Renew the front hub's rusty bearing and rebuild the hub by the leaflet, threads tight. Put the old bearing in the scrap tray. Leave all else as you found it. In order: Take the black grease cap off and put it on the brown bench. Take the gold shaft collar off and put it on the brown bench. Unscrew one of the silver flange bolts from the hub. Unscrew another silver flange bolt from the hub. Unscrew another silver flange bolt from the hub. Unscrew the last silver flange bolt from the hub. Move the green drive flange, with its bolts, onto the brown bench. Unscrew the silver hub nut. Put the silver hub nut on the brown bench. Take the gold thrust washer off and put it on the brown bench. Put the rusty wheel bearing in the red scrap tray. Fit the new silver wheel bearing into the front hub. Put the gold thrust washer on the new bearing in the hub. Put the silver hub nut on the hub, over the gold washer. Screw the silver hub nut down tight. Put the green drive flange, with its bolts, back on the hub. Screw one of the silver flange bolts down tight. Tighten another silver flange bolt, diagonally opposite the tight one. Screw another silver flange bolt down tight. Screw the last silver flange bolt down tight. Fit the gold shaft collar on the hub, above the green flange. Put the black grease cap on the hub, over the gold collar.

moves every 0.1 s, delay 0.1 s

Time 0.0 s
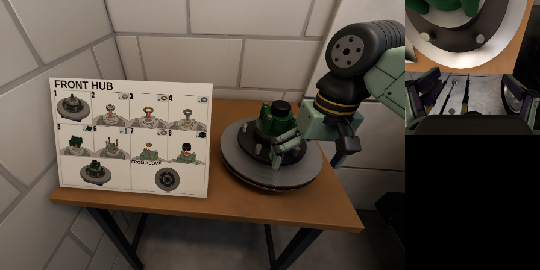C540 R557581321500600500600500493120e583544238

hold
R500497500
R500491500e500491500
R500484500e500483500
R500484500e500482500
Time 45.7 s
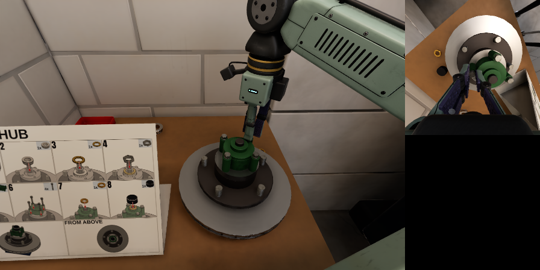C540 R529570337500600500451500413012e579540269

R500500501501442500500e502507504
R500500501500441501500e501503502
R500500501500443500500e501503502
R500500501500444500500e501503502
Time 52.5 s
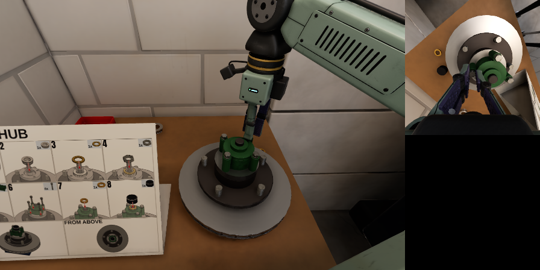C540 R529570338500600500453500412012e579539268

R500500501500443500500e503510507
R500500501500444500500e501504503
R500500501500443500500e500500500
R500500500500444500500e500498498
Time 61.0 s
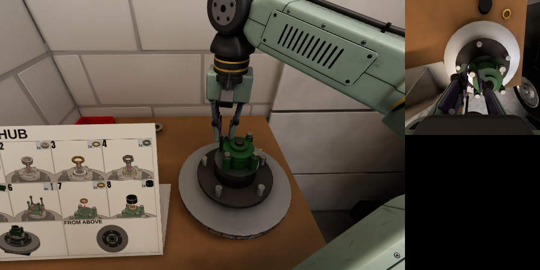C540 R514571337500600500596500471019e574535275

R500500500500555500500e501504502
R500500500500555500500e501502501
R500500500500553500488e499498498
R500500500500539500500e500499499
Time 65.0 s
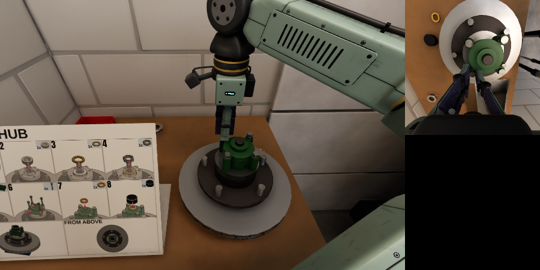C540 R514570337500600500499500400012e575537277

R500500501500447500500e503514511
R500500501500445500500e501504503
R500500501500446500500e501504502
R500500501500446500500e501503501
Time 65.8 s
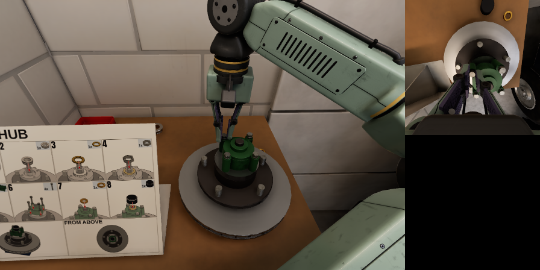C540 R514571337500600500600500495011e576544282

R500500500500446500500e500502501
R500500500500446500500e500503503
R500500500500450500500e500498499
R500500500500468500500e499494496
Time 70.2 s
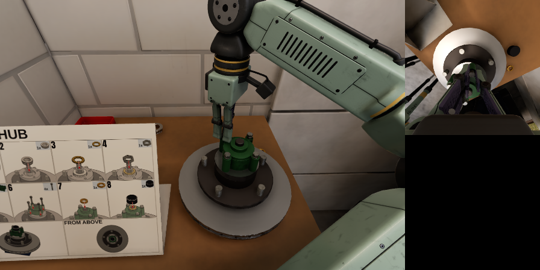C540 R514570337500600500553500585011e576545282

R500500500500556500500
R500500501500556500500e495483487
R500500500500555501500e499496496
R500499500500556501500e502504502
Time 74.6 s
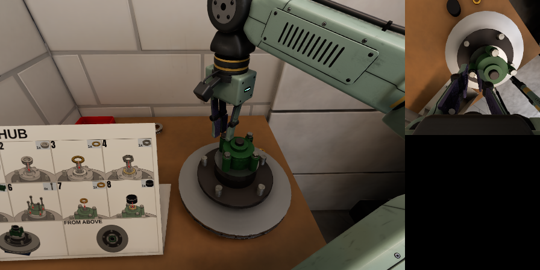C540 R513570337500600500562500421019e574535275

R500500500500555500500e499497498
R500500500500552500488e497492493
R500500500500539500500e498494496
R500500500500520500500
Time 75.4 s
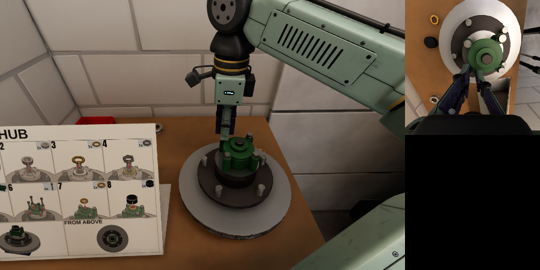C540 R514570337500600500498500400012e575538278

R500500500500442501500e502510507
R500500500500443500500e500501500
R500500500500442500500e500501501
R500500500500442500500e500502502
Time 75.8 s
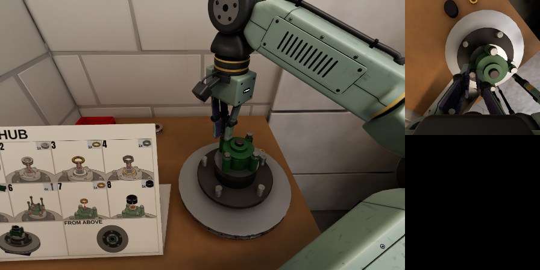C540 R514570337500600500572500431012e576544282

R500500500500443500500e500500500
R500500500500443500500e500499499
R500500500500443500500e500496497
R500500500500443500500e500498498
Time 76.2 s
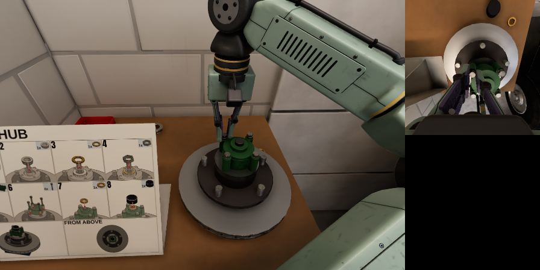C540 R514570337500600500600500508012e576545282

R500500500500442500500e500501500
R500500500500446500500e500498498
R500500500500465500500e500496496
hold
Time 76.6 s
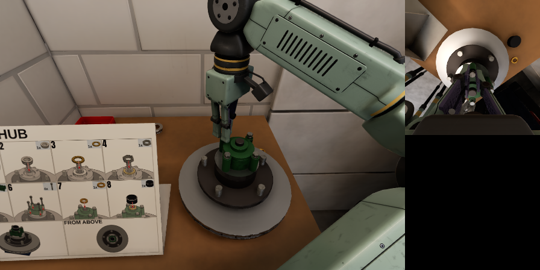C540 R513570337500600500563500578012e576544282

R500500500500498500500
hold
R500500500500504500510
R500500500500522500507
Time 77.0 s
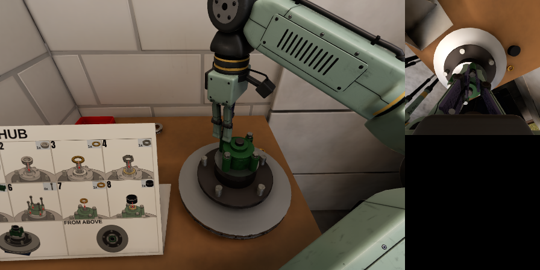C540 R513570337500600500553500585012e576543281

R500500500500543500500e495477482
R500500500500554500500e495478483
R500499500500555500500e497488490
R501500500500556500500e499496496
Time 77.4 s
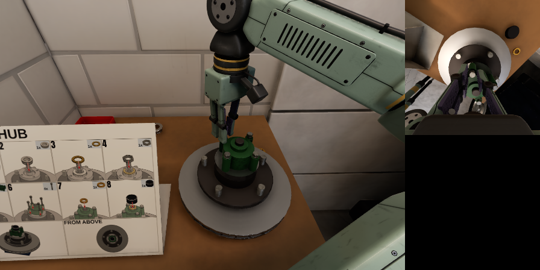C540 R513570337500600500588500548019e574536276

R501500500500555500500e501501499
R500500500500555500500e502504503
R499500500500555500500e502504503
R500500500500555500500e500500500
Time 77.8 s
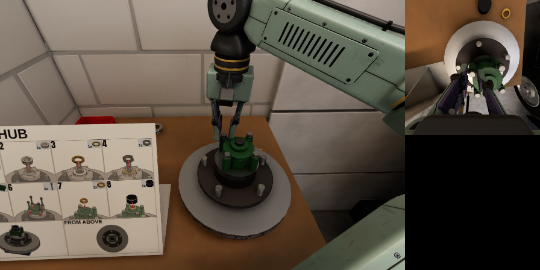C540 R514570337500600500595500470019e574536276

R500500500500555500500e500498498
R500500500500556500500e500500499
R500500500500556500500e500501500
R500500500500556500500e499496496
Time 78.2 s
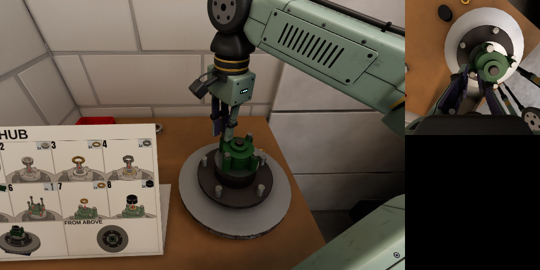C540 R513570337500600500544500410019e574536276

R500499500500554500487e499496497
R500500500500539500500e499497498
R500500500500518500500
R500500500500487500500
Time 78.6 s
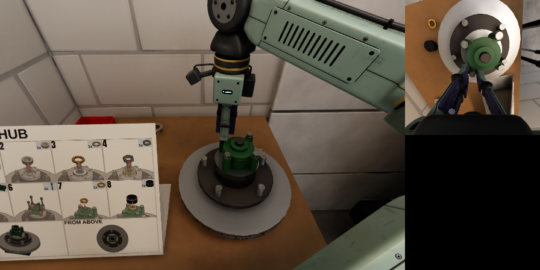C540 R514570337500600500475500403014e574534275

R500500501500459500500
R500500501500444500500
R500500501501443500500e504522517
R500500501501441500500e501506504
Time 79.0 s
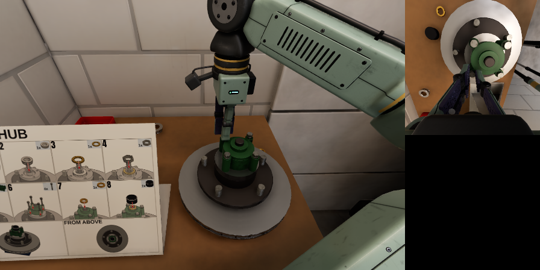C540 R514570337500600499517499402012e576542281

R500500501500442500500e501500499
R500500501500442500500e500501501
R500500500500442501500e500500500
R499500500500443500500e500499499
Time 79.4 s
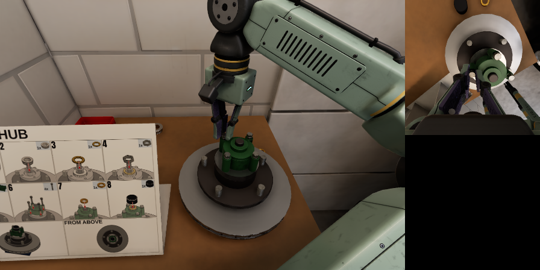C540 R514570337500600500586500448011e576544282

R499500500500442500500e500501501
R500500500500441500500e500503502
R500500500500441500500e500500500
R500500500500441500500e500499499
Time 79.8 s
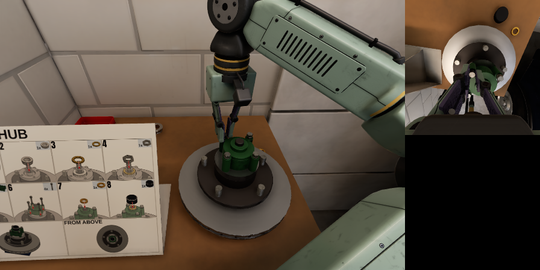C540 R514570337500600500596500528011e576544282

R500499500500446500500e501503502
R500498500500466500500
R500497500500487500500
hold
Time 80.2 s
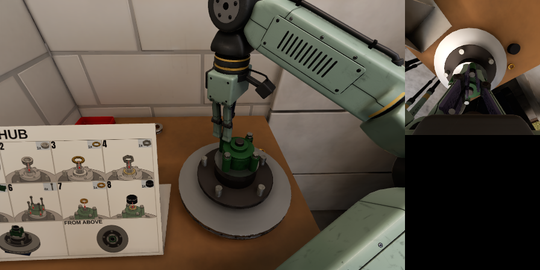C540 R514570337500600500554500584011e576546283

hold
hold
R500502500
R500503500500500500510
R500502500500500500507
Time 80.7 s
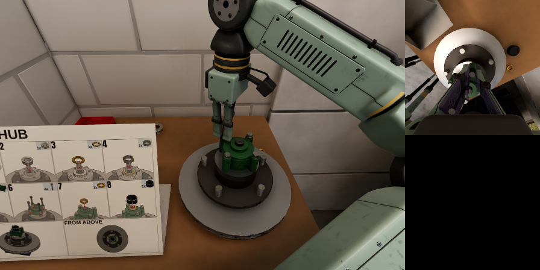C540 R514569337500600500553500585011e576546284

hold
hold
R500499499
R500489497500502500500
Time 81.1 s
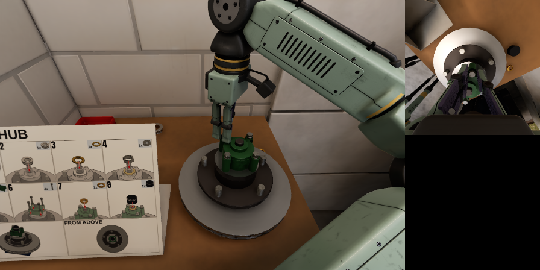C540 R514570337500600500553500585019e576546284

R500480492500504500500e497487493
R500485481500510500500e501486483
R501496470500515500500e506490473
R502502467500517500500e508493469
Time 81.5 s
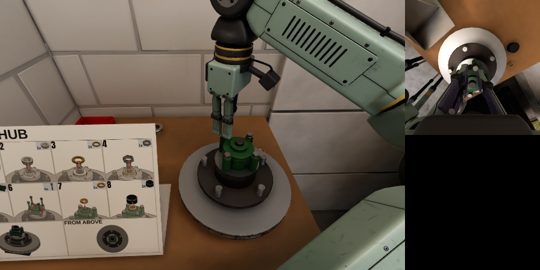C540 R513564333500600500558500581019e576542280

R501502470500519500500e506492470
R500501482499532500500e502491479
R500501493499548501500e500494490
R500500500499555501500e499495495
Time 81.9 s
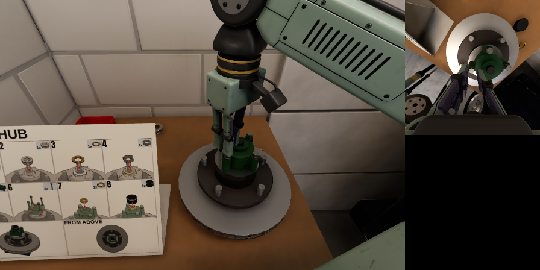C540 R514565322500600501582499557019e578538269

R500500501500557500500e499496497
R500500500500556500500e499499499
R500501500500554500500e501501500
R500508500500535500500
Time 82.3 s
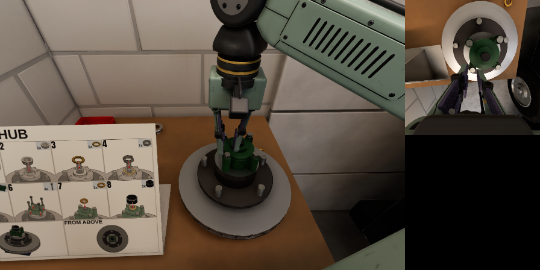C540 R514565322500600500598500481019e578537267

R500515500
R501515500
R500510500500500501500
R500504500
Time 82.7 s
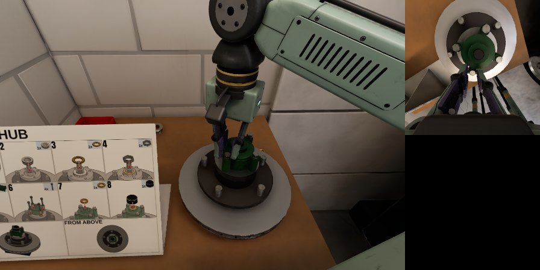C540 R514570322500600500588500452019e579539266

hold
hold
R500500500500500500488
hold
hold
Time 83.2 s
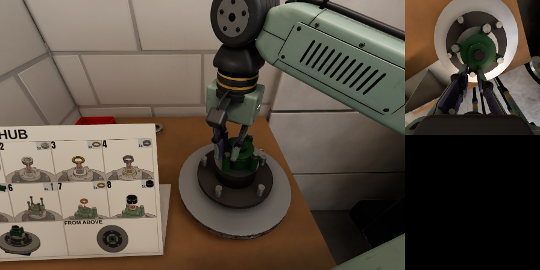C540 R514571322500600500587500451019e579539266

hold
hold
hold
R500500500500496500500
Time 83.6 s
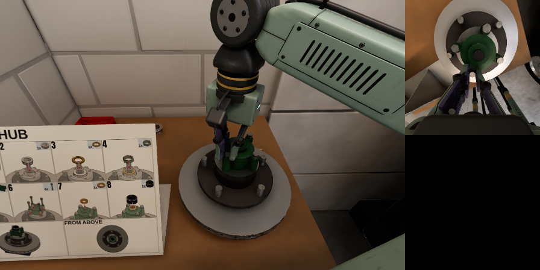C540 R514571322500600500587500451012e579539266

R500500500500478500500
R500500500500459500500e504517516
R500500500500449500500e502513513
R500500500500447500500e500504504
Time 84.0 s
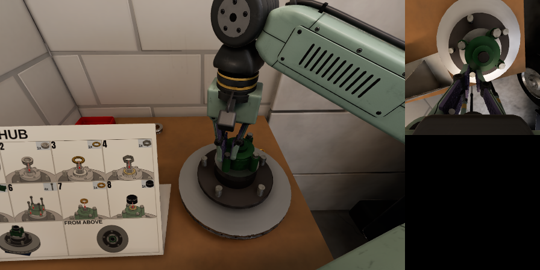C540 R514571322500600500598500479012e580544270

R500500500500447500500e500501501
R500500500500446500500e500499499
R500500500500446500500e500498498
R500500500500448500500e500499499
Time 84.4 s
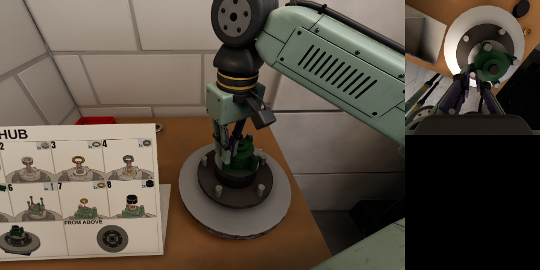C540 R514571322500600500584500554012e580545271

R500500500500447500500e501504503
R501500500500446500500e501503502
R501500500501448500500e500501500
R501500500501448500500e500499499
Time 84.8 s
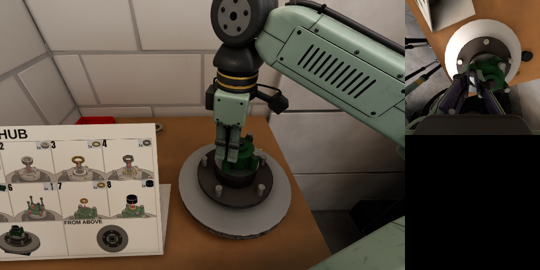C540 R514571322500600500522500597012e580545272

R500500500500446500500e500498498
R500500500500446499500e499498500
R501500500500447500500e499498498
R501500500500450500500e501503502
